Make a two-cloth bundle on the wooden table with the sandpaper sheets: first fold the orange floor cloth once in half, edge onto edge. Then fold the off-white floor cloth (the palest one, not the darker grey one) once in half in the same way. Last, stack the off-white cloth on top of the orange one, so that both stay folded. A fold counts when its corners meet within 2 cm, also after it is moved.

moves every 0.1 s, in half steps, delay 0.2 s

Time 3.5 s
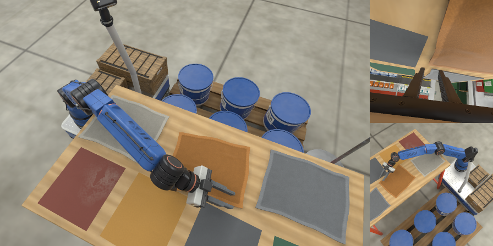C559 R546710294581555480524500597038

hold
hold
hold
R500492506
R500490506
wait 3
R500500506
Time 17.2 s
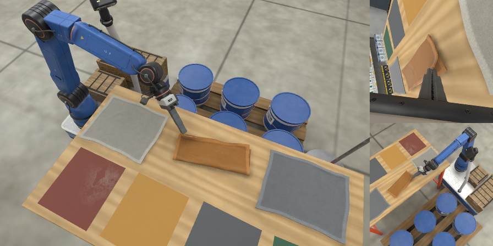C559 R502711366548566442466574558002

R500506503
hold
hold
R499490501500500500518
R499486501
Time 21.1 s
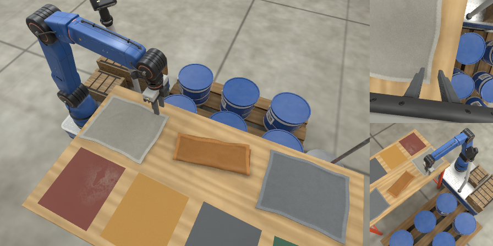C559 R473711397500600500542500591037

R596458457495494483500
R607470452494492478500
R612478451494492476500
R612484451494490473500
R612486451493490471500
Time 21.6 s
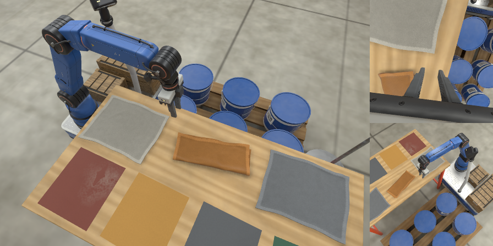C559 R496702386512599498537498593037

R612490451490490471500
R614494451490492471500
R614498451490492471500
R613502449490490471500
R612504451489490470500
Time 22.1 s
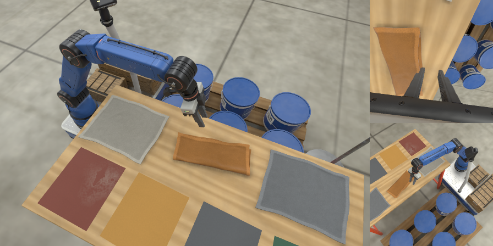C559 R525700373535593493528496596037

R610508452490492471500
R606514456490494474500
R600522458490494477500
R581524467494496481500
R559526476495498488500
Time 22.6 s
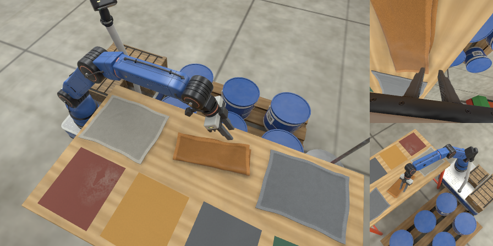C559 R553704359556582489520499598037

R535522488496498493500
R519516497
R506504500
hold
hold
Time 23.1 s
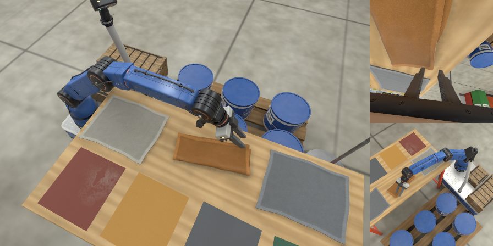C559 R565710355562578488518500598037

hold
R497502500
R497506497
R497514497
R497518500
R499518501
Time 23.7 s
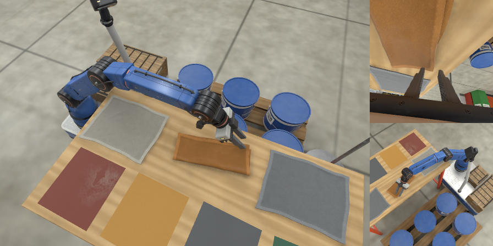C559 R565711354562578488518500598037

R499514501
R500508503
R500502503500500500491
R499498501
R497498497500500500481
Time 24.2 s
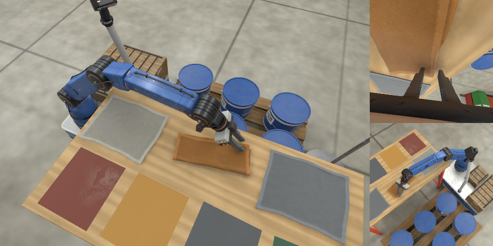C559 R565716354562578488518500598037

R497498494
R499498493500500500472
R498496491
R498496491500500500495
R498496491
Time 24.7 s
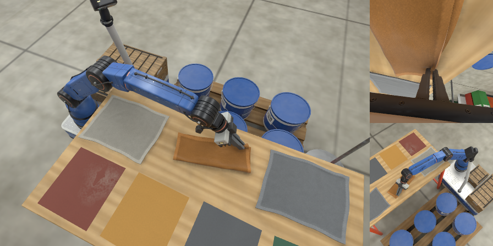C559 R564717352562577488518500598008

R498498491
hold
R497496497
hold
hold
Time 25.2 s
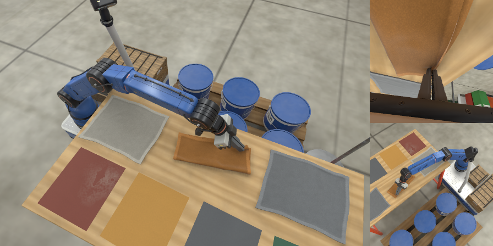C559 R564717350562577489518500598004

hold
R499490501499500501500
R500482500496500501500
R499468499489500499500
R496452493482500500500
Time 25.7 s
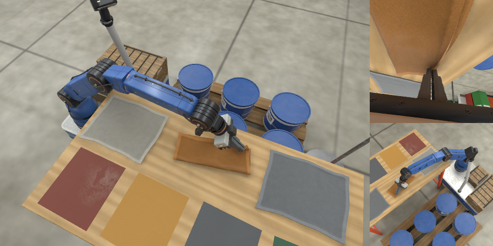C559 R564716349562578488518501598004

R494440481472500501500
R494440473460500504500
R496448471447502507500
R497462479437502511500
R504492496440504511500
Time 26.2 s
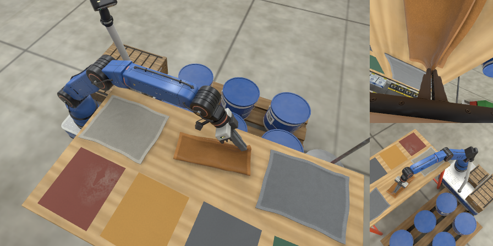C559 R563704344560574470517525595003

R508518515450504510500
R507536523466502510500
R506540522481500506500
R503536516
R501530507497500500500
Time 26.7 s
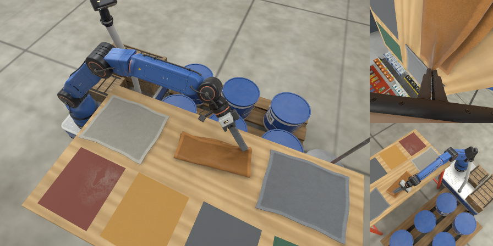C559 R564707345553560440514563576003

R498518504
R498508504
R498502504
hold
hold
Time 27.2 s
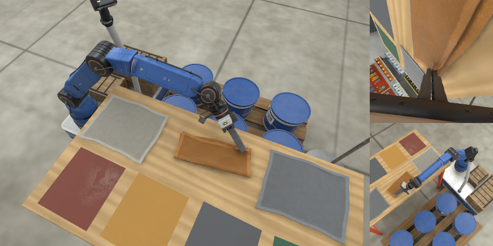C559 R565714346553559439514564575003

hold
R499492501500500500516
R500488503
R500488503
hold
R499494501
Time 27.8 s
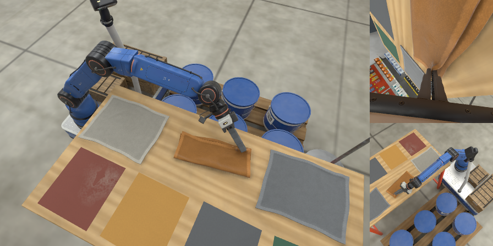C559 R565713347553560440514564576003

hold
hold
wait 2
R494484508
R486470515500500500512
R471452531506502503500
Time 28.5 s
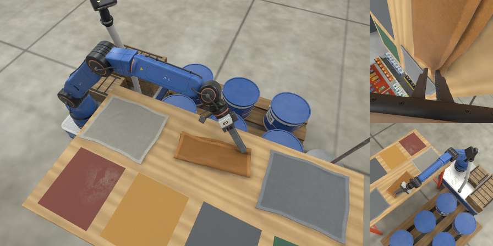C559 R565713347553560440514564575019

R455446543514504509518
R438440556529506517500
R424448565541510525500
R417456575544510528500
R414466578538508525500
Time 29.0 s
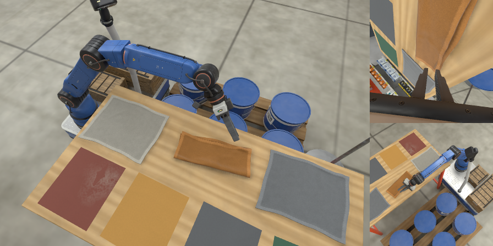C559 R554701356546572447512554583019

R421474568527506518500
R433482555516504512500
R456492537508502506500
R472492523
R487496512
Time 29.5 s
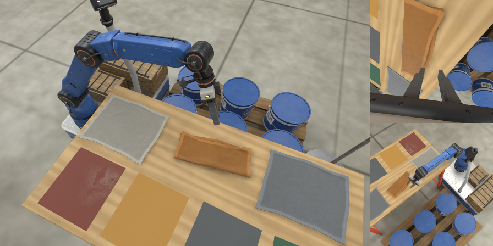C559 R535695373530589465511533594037

hold
hold
hold
R487496506501502501500
R473498511
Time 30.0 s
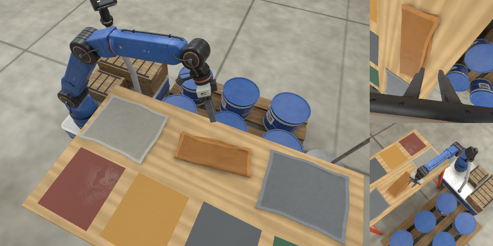C559 R532694375530589466511532594037

R451500520504504502500
R428502527507504502500
R405506535510508505500
R389510541514510506500
R386516544519514509500
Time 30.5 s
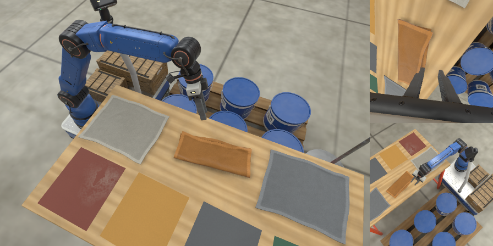C559 R520696379528591469513529595037

R385518542521516511500
R386524541523518514500
R388526540526522517500
R399532537529524520500
R410538535526524520500
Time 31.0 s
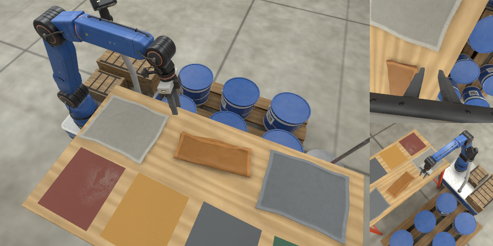C559 R490701390516597482525514596037

R432542526522520518500
R452540519516514515500
R474532510
R490522507503502503500
hold
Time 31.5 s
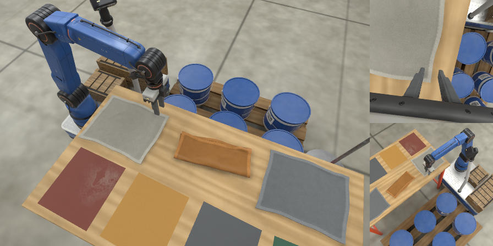C559 R472713396501600499540500592037

R500500503
hold
hold
R499502499
R497510494
R496518496
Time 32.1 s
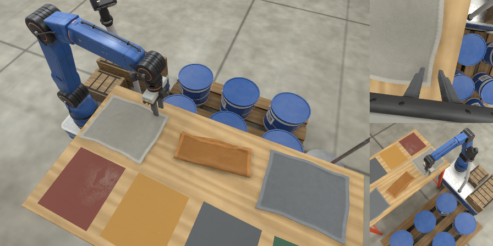C559 R471715397500600500540500591037

R496520498
R497516500
R500508500500500500490
R500504500
R499504499500500500480
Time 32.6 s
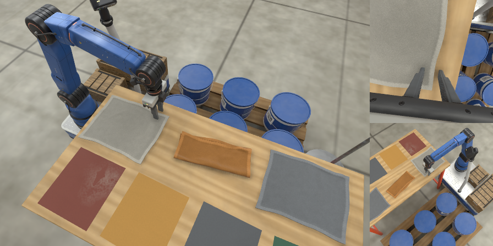C559 R471719396500600500540500592037

R497504494
R495504491500500500472
R496504493
R495504491500500500495
R493504490500500500495
R495504491
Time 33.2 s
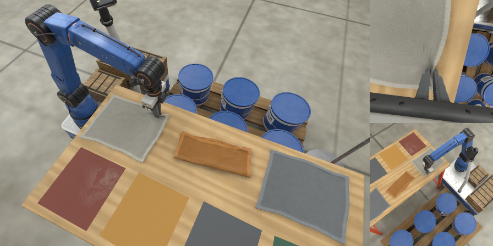C559 R470719394500600500540500592009

R496504493
hold
R499504499
hold
hold
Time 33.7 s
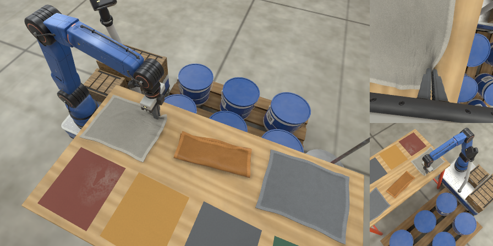C559 R469719392500600500540500592004

hold
R499494499503500500500
R497482497506500497500
R496460493512500495500
R492440485516500494500
R486428470523500490500
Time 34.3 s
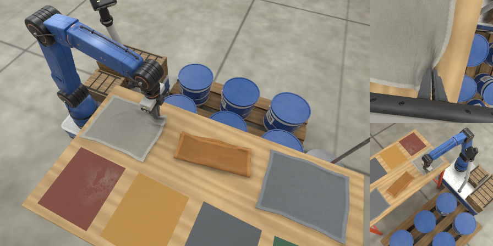C559 R469718391501600502540498592004

R480426454530500486490
R475434442535500485500
R472446433536498486500
R470460428536498486500
R467472422538498485500
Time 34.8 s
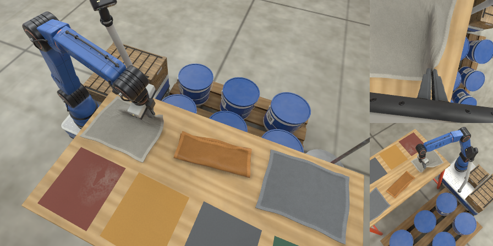C559 R465702382511596524539474588004

R466488420538500485500
R467504419535500485500
R470522425533498486500
R471538432529498487500
R477550445522500491500
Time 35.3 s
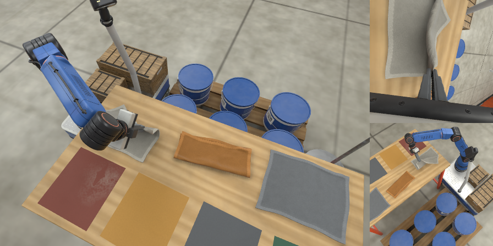C559 R457697361523582553532442575003

R482552459514500495500
R490550477
R494544487
R497528497
R499516501
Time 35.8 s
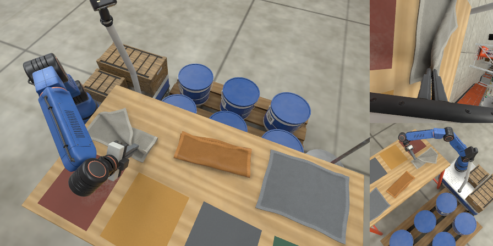C559 R451710347528569567527428564003

R500504503
hold
hold
hold
R500492503500500500516
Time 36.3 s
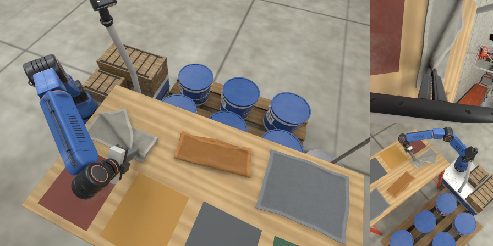C559 R451715346528570566527428564003

R500488503
R499488501
hold
hold
R498494504
hold
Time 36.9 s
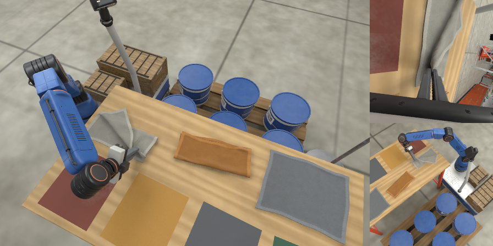C559 R451714346528570566527428564018

hold
hold
hold
R497486500
R493472498499500499505
R484452512496500501500
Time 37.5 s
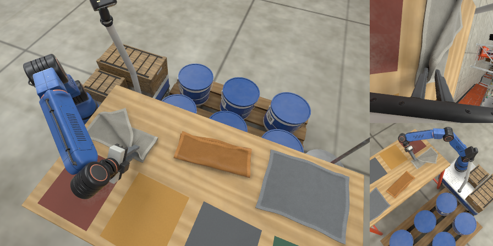C559 R451713346528570566527428564019

R473440533490500504512
R464444562478500509500
R462460583468500513504
R464474597461500516500
R465486599457500518500
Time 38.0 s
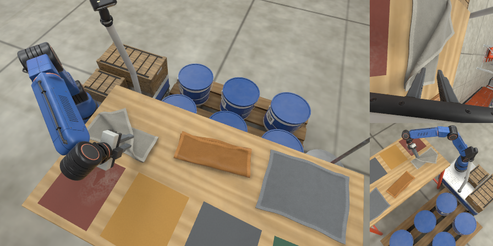C559 R445702355525577558530437571036

R468494599455500519500
R467500597457500518500
R469510598457500518500
R469516598457500518503
R473524592461500516500
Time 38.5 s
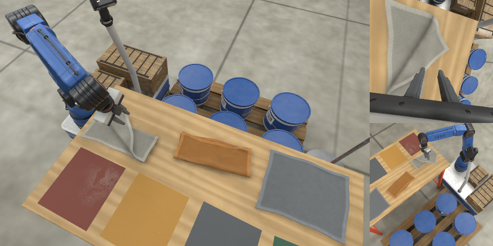C559 R437701380511596525538473589036

R474532585467500514500
R481540566477500510500
R486540547486500505503
R494534527494500503500
R498522513
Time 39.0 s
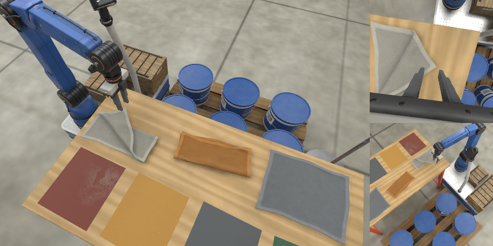C559 R431710401498600495539505592039

R500510506
R500502503
hold
hold
hold
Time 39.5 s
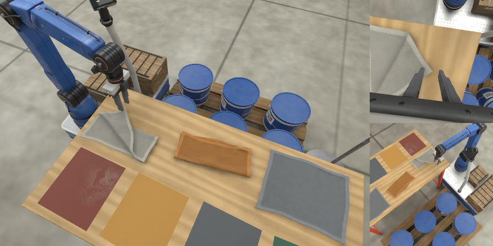C559 R430715403497600493539507592039

hold
hold
hold
R501498501
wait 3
R499504499
R499512496
R499518496
R500520500
R500516500
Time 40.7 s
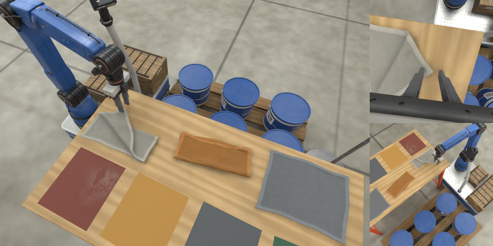C559 R430717403498600494539507592039

R500510500500500500488
hold
R497504497500500500478
R497504494
R496504490499500501469
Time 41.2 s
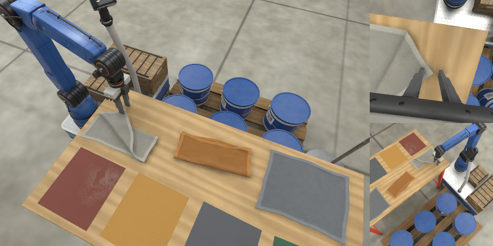C559 R430719402498600494539506592039

R495504491
R495504491500500500495
R495504491
R496504493
R497504494
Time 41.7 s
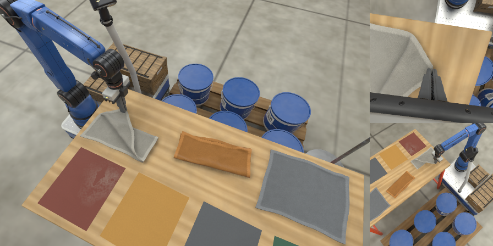C559 R429719400498600494539507592002

R497504494
hold
hold
hold
R500496500500502497500
R497486500502506496500
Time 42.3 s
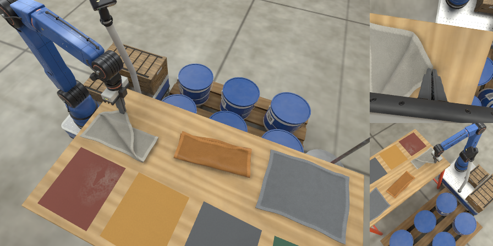C559 R428719399498600494539507592002

R493470495505512490500
R486452491508518482500
R475442482513522475500
R467442473516526470500
R461450465519530470500
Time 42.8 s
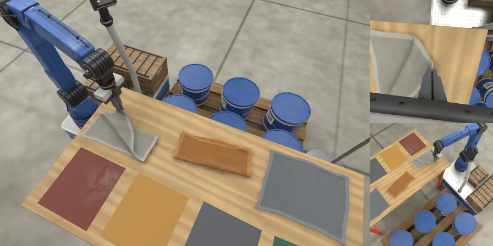C559 R426712397507600498548498588002

R455458462521530470500
R453466459523530471500
R450474456524530473500
R449482455527528473500
R447490453528526475500
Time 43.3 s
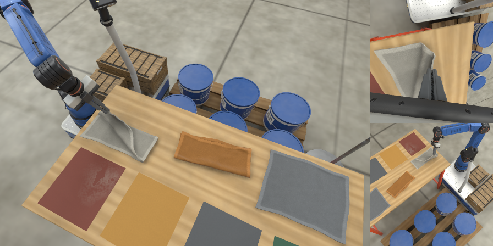C559 R415701387536593511564467569002

R447500453530524476500
R449508455531524478500
R450518456529522479500
R451526458526518482500
R458536465522514486500
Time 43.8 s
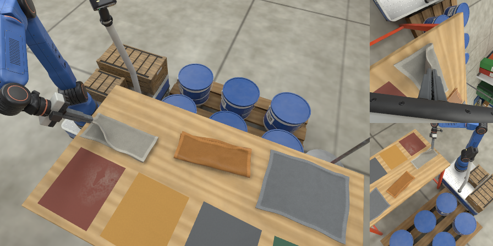C559 R400701374560577523566437541002

R467542473516508491500
R481542482507504496500
R489538491
R496526498
R499514499
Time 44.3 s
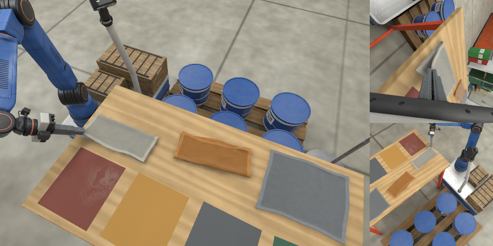C559 R391712367569567527562425525002

R500506500
hold
hold
hold
R501492501500500500518
R501488501
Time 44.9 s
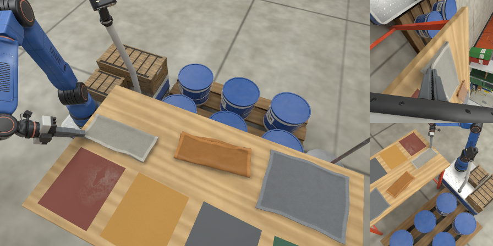C559 R391715366569567527562426525002

R501488501
hold
hold
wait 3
R497486500
R497472497501500501506
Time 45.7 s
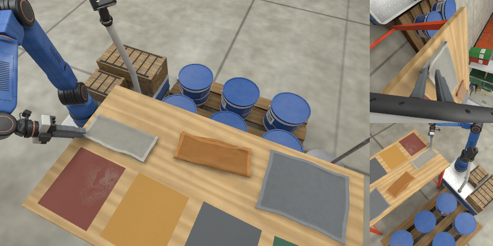C559 R391714366569567527562426525020

R511456488501502504500
R531446480502504509513
R558448477503508519500
R576458477507514529506
R588468478507520537500
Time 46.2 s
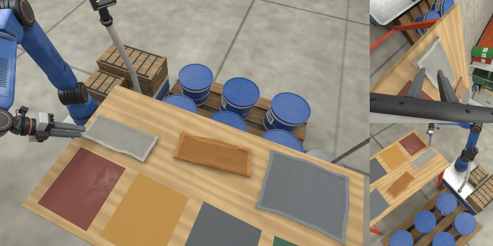C559 R394705363566570527566429523033

R589476479505522538504
R590484481504524537500
R589490479502526538500
R589494482501526540500
R589496482499526538500
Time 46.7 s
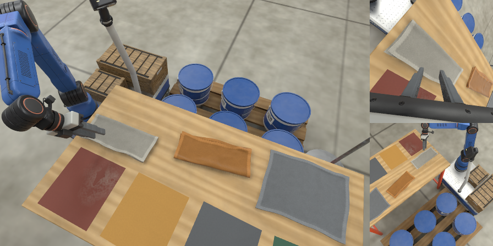C559 R417699357543588521589455505043

R587500483498528537500
R587504483495528537503
R589510485492528536500
R589514485491528535500
R584520486491526532500
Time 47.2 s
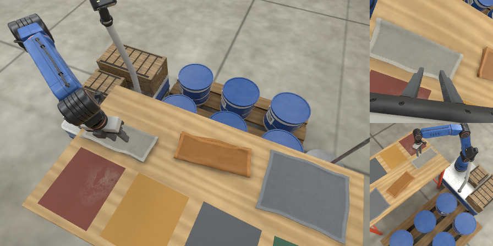C559 R440700351513598512598489482043

R577526487492524526500
R561532490493516519500
R543534494495510512500
R523530498
R510520502
